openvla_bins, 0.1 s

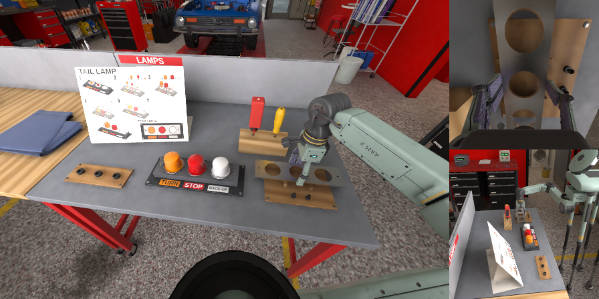R 253 74 591, 0 71 71, -14 70 -70, 79. Base. Head 8 45. Camera 510, 0 -71 -71

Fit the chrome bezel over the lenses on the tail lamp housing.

123 118 118 128 128 128 141 128 128 128 128 128
